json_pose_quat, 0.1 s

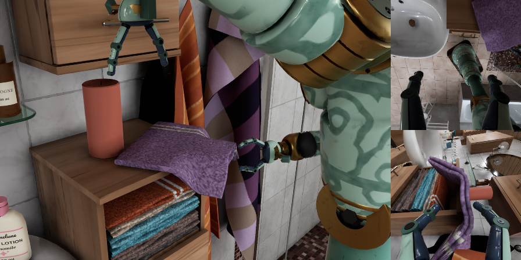R 322 -110 222, 44 90 -5, 6 3 100, 45, tips 0 -27 96, 0 28 97. L 307 184 482, 0 0 -100, 0 -100 0, 83, tips 0 50 96, 0 -49 97. Camera -135 513 592, 65 -66 -37, -71 -70 1
{"right": {"position": [0.322, -0.110, 0.222], "rotation": [0.138, 0.179, 0.703, 0.675], "gripper": 0.045, "thumb": [0.000, -0.027, 0.096], "index": [0.000, 0.028, 0.097]}, "left": {"position": [0.307, 0.184, 0.482], "rotation": [0.001, 1.000, -0.001, -0.001], "gripper": 0.083, "thumb": [0.000, 0.050, 0.096], "index": [0.000, -0.049, 0.097]}}

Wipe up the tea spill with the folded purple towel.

{"right": {"position": [0.305, -0.138, 0.228]}}
